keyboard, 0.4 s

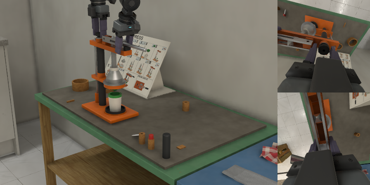R -68 373 1594, -15 97 21, 80 0 60, 38. L -174 332 1732, 0 100 0, -63 0 78, 46. Base. Camera 1467, 0 33 94, 100 1 0

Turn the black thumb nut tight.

R> x10 L> q49
